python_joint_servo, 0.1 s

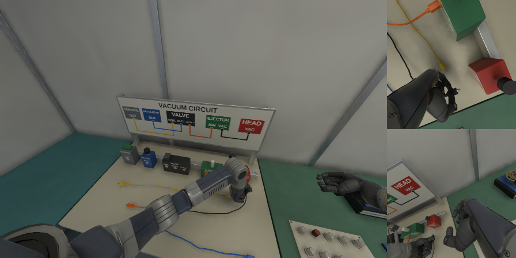R joints 53 37 -7 104 56 -107 43, 468 -345 275, 25 78 -57, 83 -48 -28, 14, tips 17 27 106, 17 67 108, 6 44 74, -10 40 66, -21 39 60. L joints -17 48 -39 61 34 -84 151, 506 -169 63, 17 -79 -59, 7 -59 81, 0, tips 17 -35 105, 19 -57 108, 6 -45 63, -10 -43 56, -22 -42 51. Torso joints 623. Base. Camera 120 17 682, 80 17 -57, 21 -98 0
right.servo_j([0.918, 0.642, -0.127, 1.814, 0.969, -1.859, 0.754])
right.gripper.move(0.014)
right.move_thumb(0.017, 0.027, 0.106)
right.move_index(0.017, 0.067, 0.108)
right.move_middle(0.006, 0.044, 0.074)
right.move_ring(-0.010, 0.040, 0.066)
right.move_little(-0.021, 0.039, 0.060)
left.servo_j([-0.298, 0.829, -0.683, 1.061, 0.594, -1.458, 2.634])
left.gripper.move(0.000)
left.move_thumb(0.017, -0.035, 0.105)
left.move_index(0.019, -0.057, 0.108)
left.move_middle(0.006, -0.045, 0.063)
left.move_ring(-0.010, -0.043, 0.056)
left.move_little(-0.022, -0.042, 0.051)
torso.move(0.623)
base.move(0.000, 0.000, 0.000)

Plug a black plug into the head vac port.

right.servo_j([0.919, 0.641, -0.126, 1.817, 0.971, -1.861, 0.755])
right.move_thumb(0.017, 0.026, 0.106)
right.move_index(0.017, 0.067, 0.107)
right.move_middle(0.006, 0.043, 0.074)
left.servo_j([-0.332, 0.911, -0.638, 0.858, 0.635, -1.387, 2.564])
left.move_thumb(0.020, -0.055, 0.093)
left.move_index(0.023, -0.035, 0.092)
left.move_ring(-0.011, -0.044, 0.055)
